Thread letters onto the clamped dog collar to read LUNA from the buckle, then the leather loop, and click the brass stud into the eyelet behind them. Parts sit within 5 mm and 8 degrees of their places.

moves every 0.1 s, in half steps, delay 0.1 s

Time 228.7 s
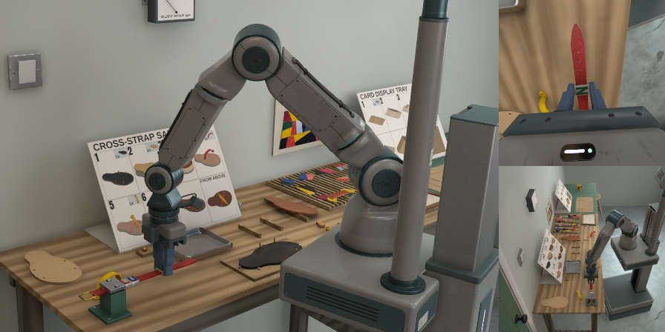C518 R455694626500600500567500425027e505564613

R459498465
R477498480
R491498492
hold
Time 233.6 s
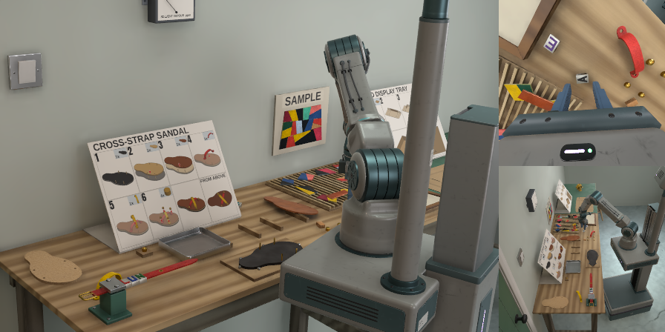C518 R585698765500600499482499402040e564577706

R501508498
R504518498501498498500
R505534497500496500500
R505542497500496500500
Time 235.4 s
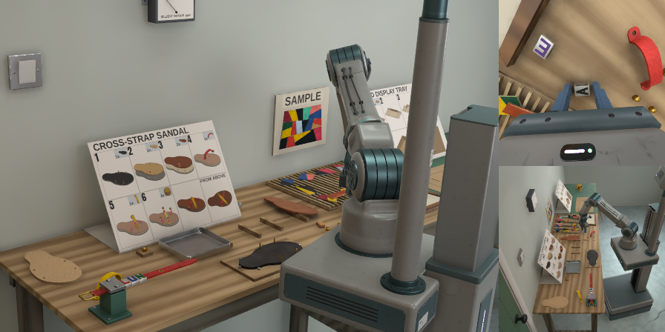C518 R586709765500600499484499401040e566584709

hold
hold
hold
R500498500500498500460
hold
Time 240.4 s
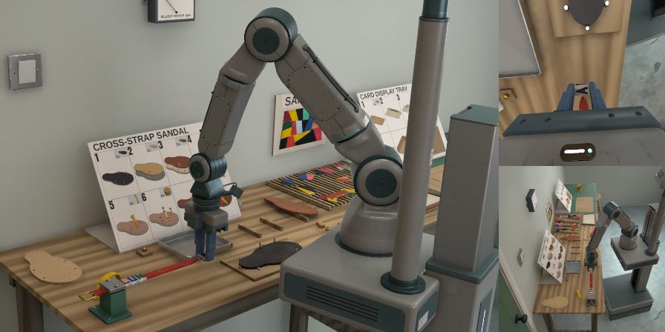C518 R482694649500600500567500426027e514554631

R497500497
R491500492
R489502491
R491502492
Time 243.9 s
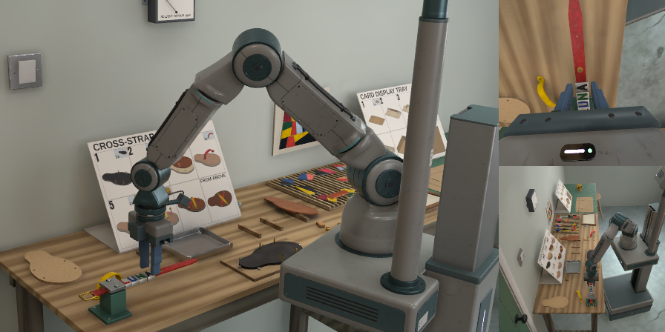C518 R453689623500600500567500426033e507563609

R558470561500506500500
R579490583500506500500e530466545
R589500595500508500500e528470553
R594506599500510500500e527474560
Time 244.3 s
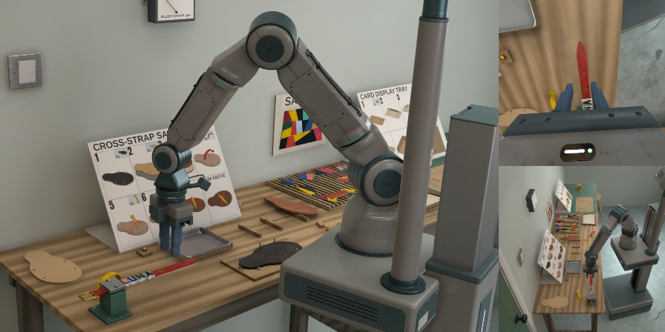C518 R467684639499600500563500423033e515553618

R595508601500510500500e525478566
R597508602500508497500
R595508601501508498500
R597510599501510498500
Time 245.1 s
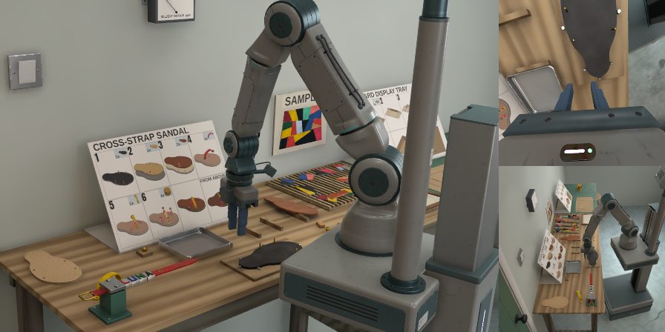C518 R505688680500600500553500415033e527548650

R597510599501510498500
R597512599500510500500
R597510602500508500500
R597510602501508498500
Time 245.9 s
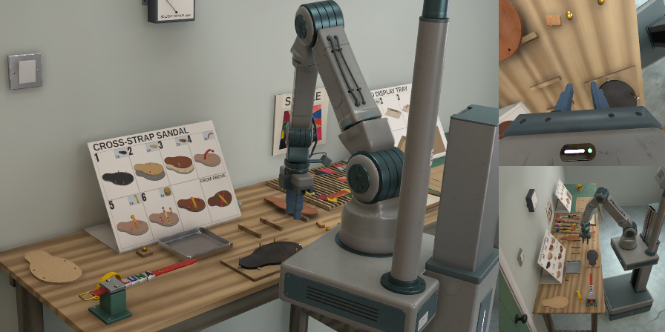C518 R543693720500600499542499409033e545555680

R589526593501508498500
R574526577501506498500
R552522556501506498500
R529514530
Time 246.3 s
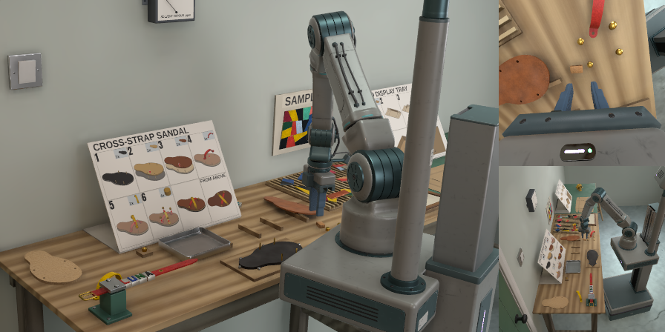C518 R558698736500600499537499407033e553562691

R511506512
hold
hold
R500500500
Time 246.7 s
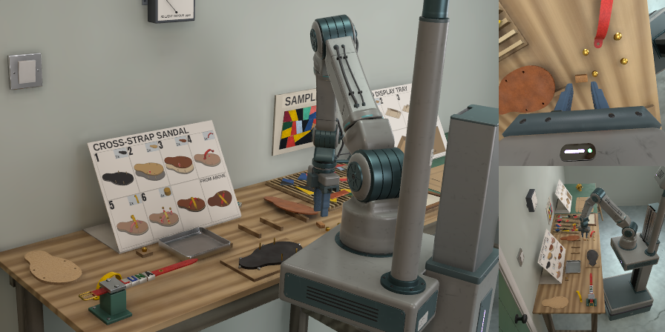C518 R559698738500600500537499407033e554563693

hold
R496510499
R491520498
R490534497500498500500
R491540498
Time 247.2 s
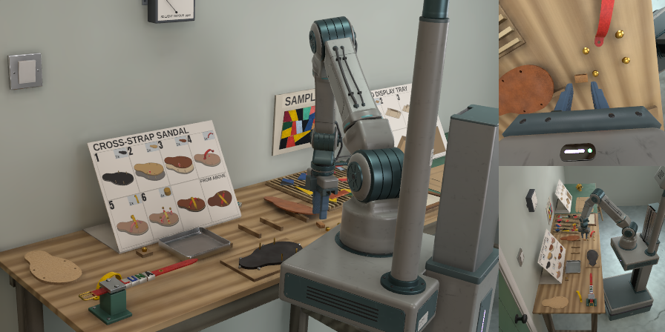C518 R558702737501600500537500407033e553566695

R496540499
R500532500
R500520500
R500512500
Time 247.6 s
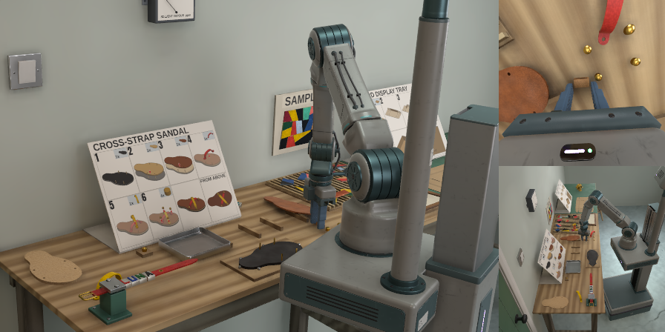C518 R558709737500600500538499407033e553570698

hold
hold
R500500500
R499496502
R498496506
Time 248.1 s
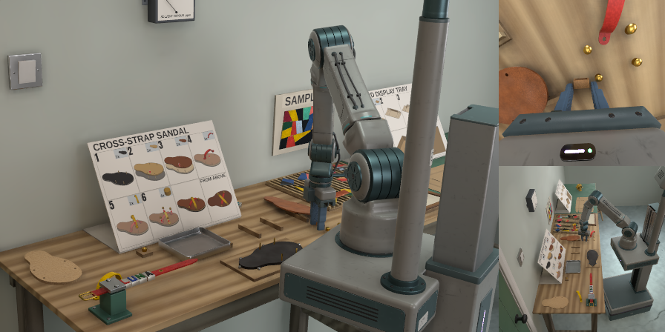C518 R558709737500600499538499407033e553570698

R497496510
R503500508
R509500505
R509500502
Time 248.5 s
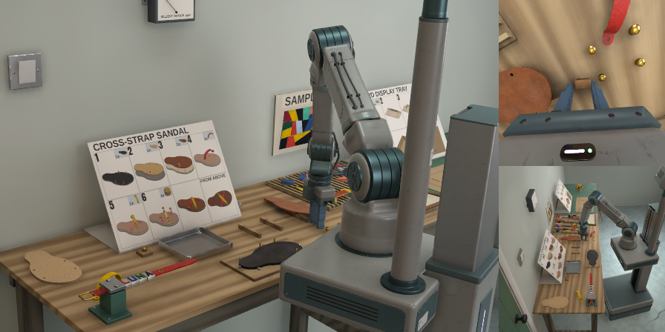C518 R558709739501600500538499407033e553571699

hold
hold
hold
R501500498500500500467
hold
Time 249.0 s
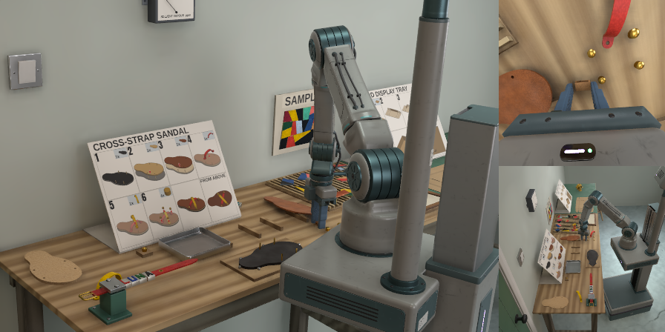C518 R558708739500600500538500407031e554571699

R500500500
hold
R500498500e496500499
R500488500e495492493
R500476500e496484486
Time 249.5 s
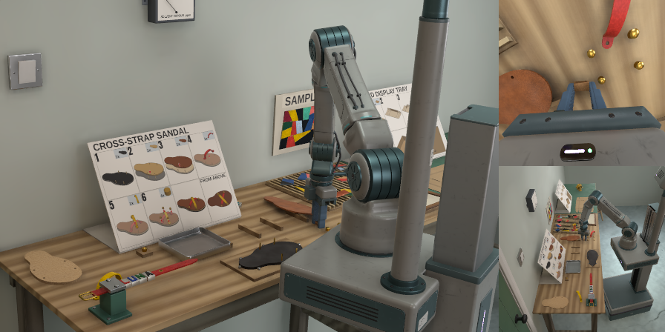C518 R559708739500600500538500407027e553570698

R500456500e498470475
R501444498e496464468
R500448500e498466469
R498464499e499478480
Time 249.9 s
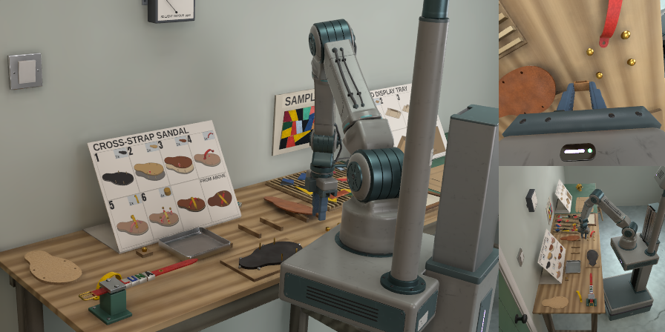C518 R559699739500600500538500407027e553564693

R500484500e499490489
Re500496497
R500500500
hold
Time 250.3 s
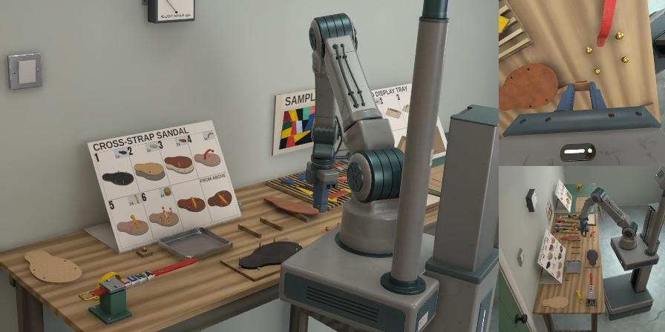C518 R558696739501600500538500407027e553562691

hold
R489496485500514500500
R474490469502530501500
R449484443502554501500
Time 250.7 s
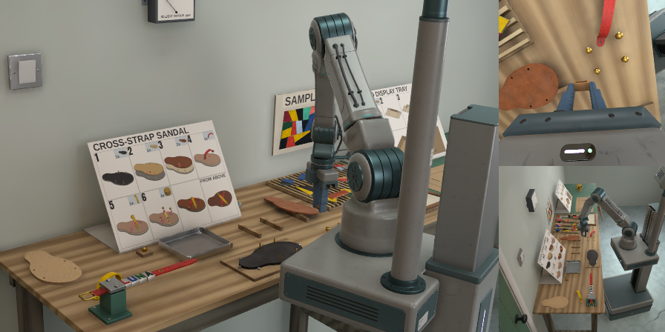C518 R557696737500600500532500405027e551561689

R433482421499576502500e434474438
R416486404499592502500e419476425
R411492397499596502500e418480421
R410496396499598502500
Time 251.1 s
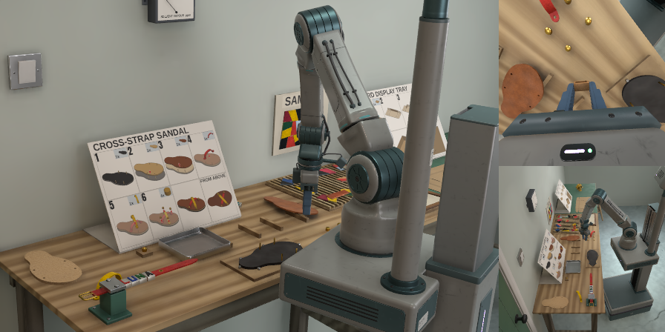C518 R546693724500600500487500401027e541557679

R410500396497600500500
R409500395497600500500
R410500393499600502500
R411500395499600502500
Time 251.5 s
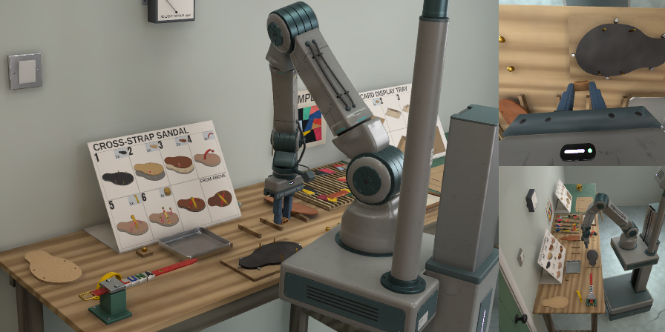C518 R526692700501600500421501439027e522554656

R411500395499600502500e440508385
R408502395497600500500e445514376
R408502395499600502500e455518371
R411502395499600502500e465522369
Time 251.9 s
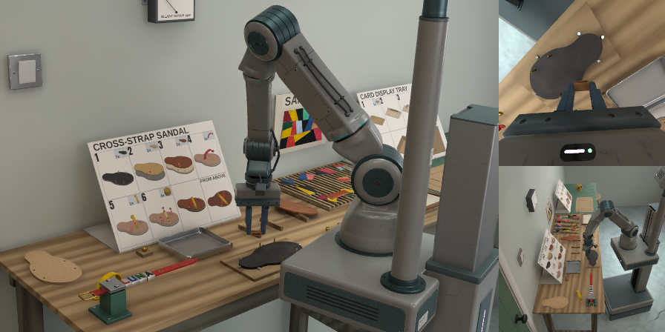C518 R508692679501600500400501504027e512557632

R411502395499598502500e473526372
R415504403497588500500e481530384
R423506415497572500500e488532400
R440506435499546502500
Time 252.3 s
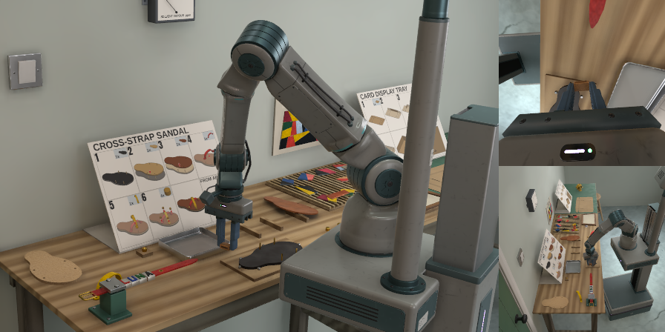C518 R493692661501600500419500558027e508561613

R455506454500522500500
R473504474500508500500
R485502487
R494500495
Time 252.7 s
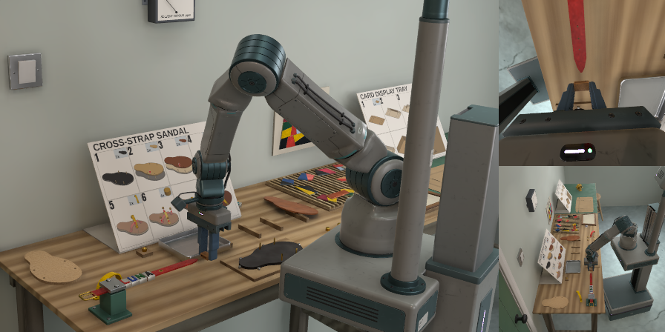C518 R483694650501600500433500574027e507565601

hold
hold
hold
R496500499
R491500495
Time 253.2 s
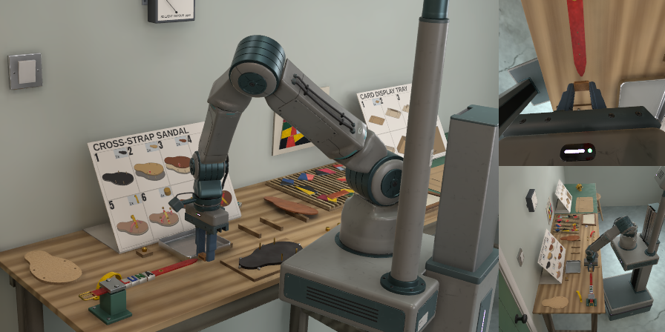C518 R482694650500600500433500574027e507566601

R488500492
R488500492
R491502495
R494504495
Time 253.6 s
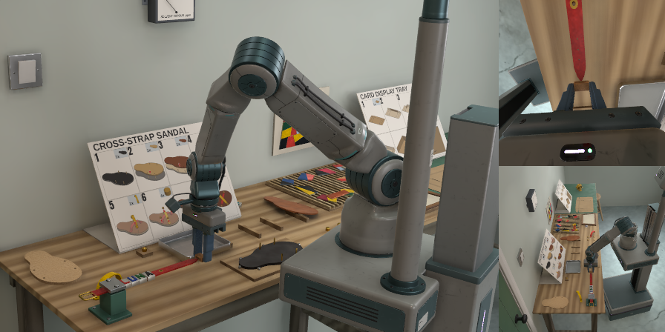C518 R480694648500600500433500574027e507567599

hold
R495504496
hold
hold
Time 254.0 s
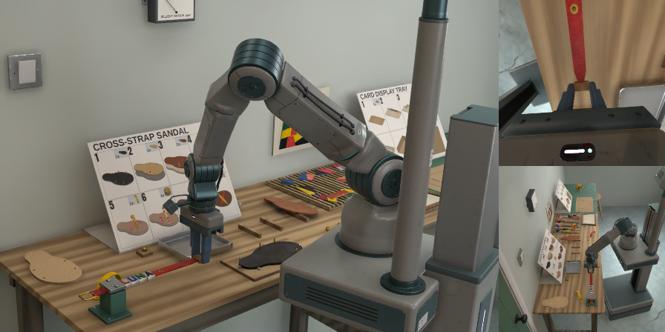C518 R479694648500600500433500574027e506567599

hold
R494500495
R483500486
R465498467
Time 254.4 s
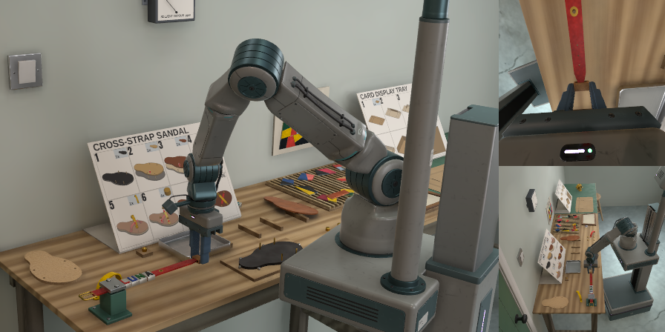C518 R478694646500600500433500574027e507567598

R445498450
R430498437e499526449
R423498433e498532448
R427498437e498530456
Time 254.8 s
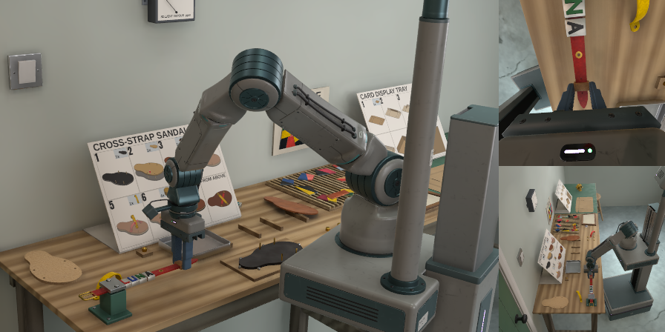C518 R465694635501600500433500574027e507572589

R439498445e499526467
R459498462e499518480
R476498479e499510489
R491498492
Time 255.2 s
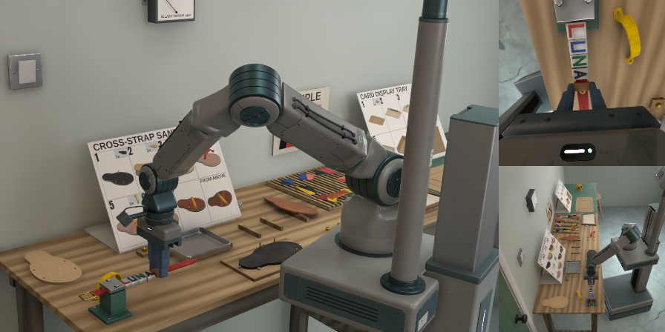C518 R456694627501600500433500574027e506576584

R497498497499500502500
hold
hold
R500498500500500500514
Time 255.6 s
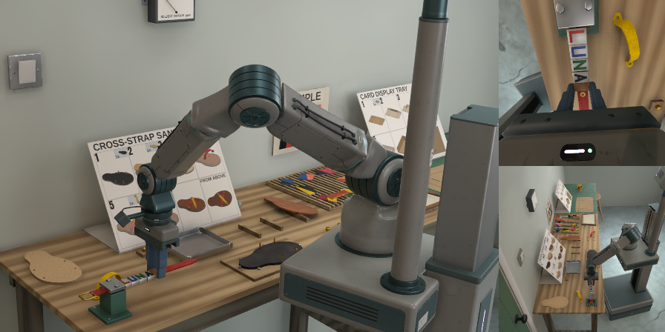C518 R455694626500600500433500574027e506577584

hold
hold
hold
R502494501
R502482501
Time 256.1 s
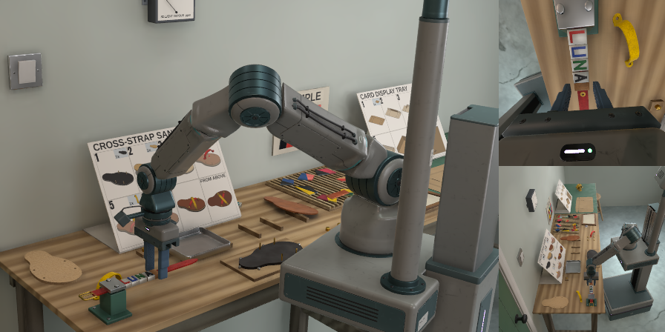C518 R455694626500600500433500574041e506576584

R499466507500496500489
R496454517500488500500
R489460543500470500500
R480480578500448500500
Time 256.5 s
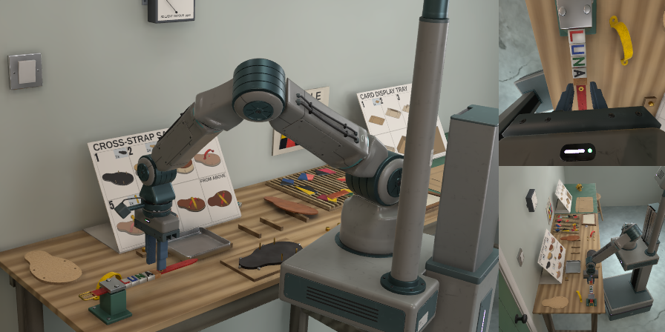C518 R455687628500600500429500570030e508572587

R474504607500430500500
R468520623500418500500e449518599
R467528627502412501500
R467534630502408501500
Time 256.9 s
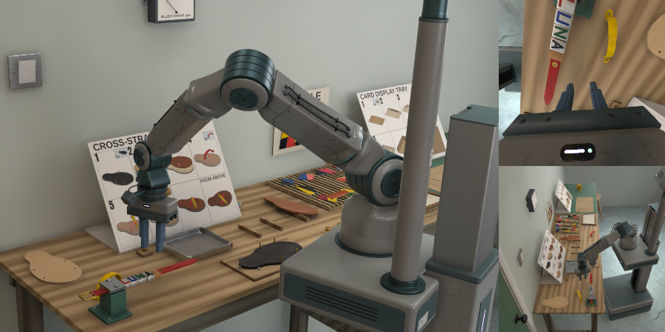C518 R450687646500600499406500535030e501573601

R467532627502410501500
R471530623502416501500
R474524601502430501500
R483518572502448501500
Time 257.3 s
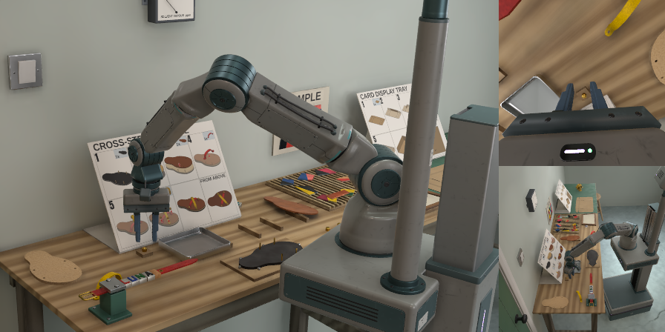C518 R442695674500600499405500468030e492582628

R489510541502468501500
R496504517
hold
hold
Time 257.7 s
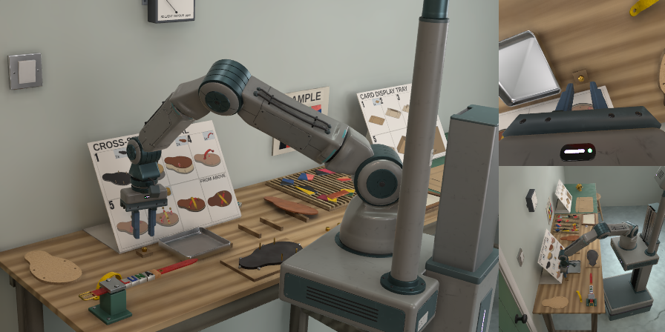C518 R440697682500600500413500450030e491584633

hold
R501514498500500500494
R503532500e487522500
R502546501
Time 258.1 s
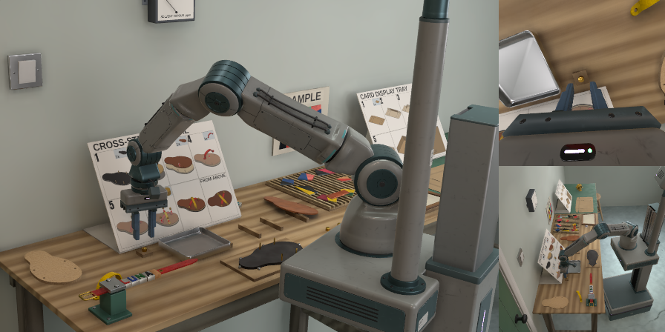C518 R441700682500600500413500450024e490586633

R500548503
R500536500
R500520500
R500506500
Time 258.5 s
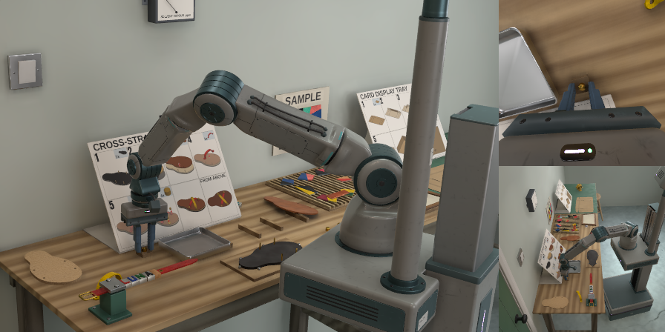C518 R441707682500600500413500450024e488590634

R500504500
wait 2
R500500500
R500496500
hold
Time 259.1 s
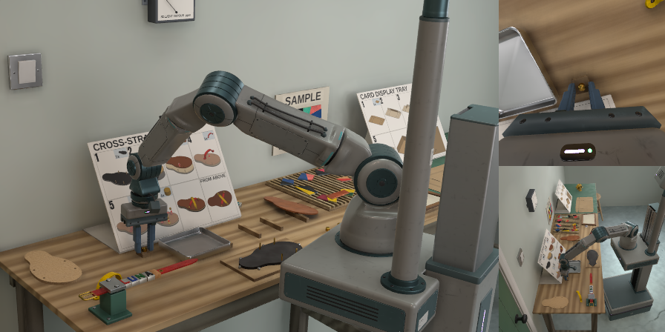C518 R441707682500600500413500450024e488590634

R500496500500500500500
hold
R500500500500500500476
hold
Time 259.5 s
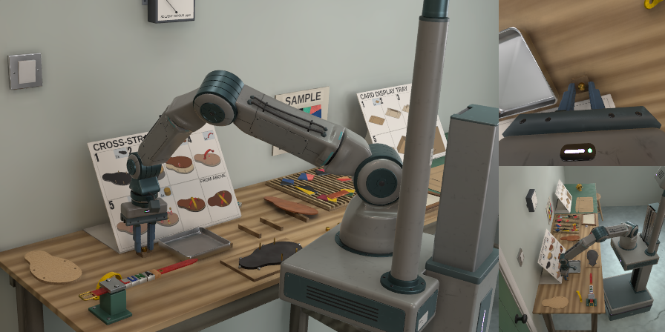C518 R441706682500600500413500450011e488590634

hold
hold
R502494501
R502484501
R500468500
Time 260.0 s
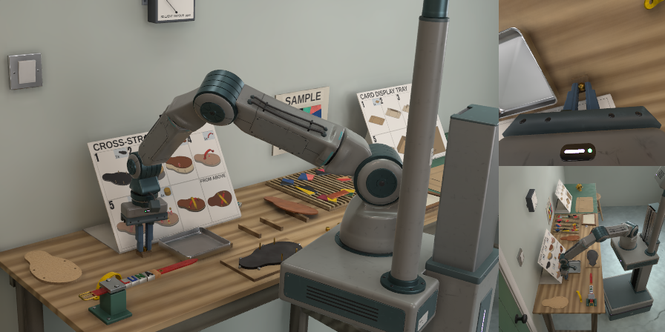C518 R441705682500600500413500450012e489589634

R500454500
R500450500
R503460500
R501476498
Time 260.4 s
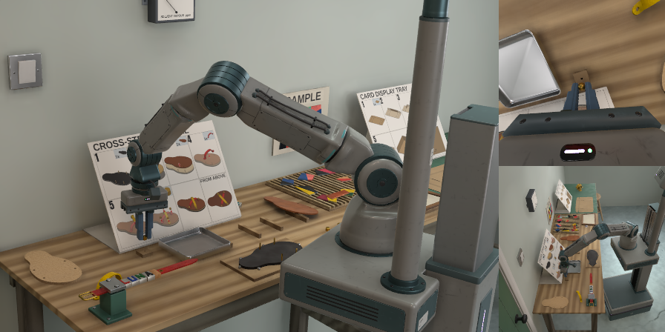C518 R441696682500600500413500450012e491584633

hold
hold
hold
R505496485500510500500
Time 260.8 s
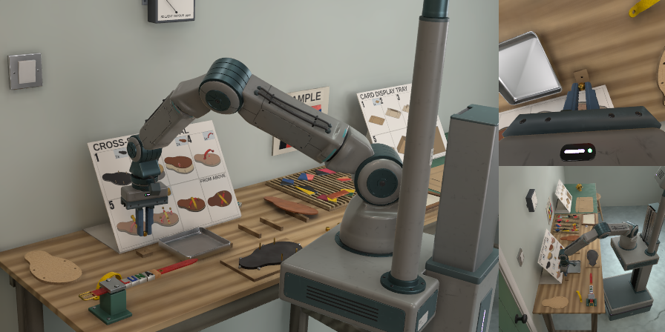C518 R441695682500600500413500450012e491583632

R512492468500524500500
R521484439500546500500
R531480415498564499500e518470418
R536474394498578499500
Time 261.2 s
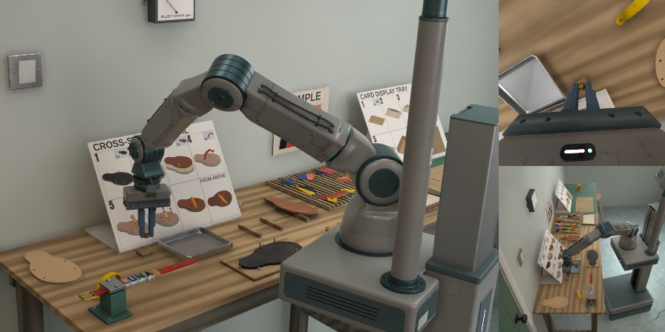C518 R445692671500600500403500477012e494578622

R539472384498584499500
R541472382500586500500
R542476383498586499500
R541482388498584499500e546480400
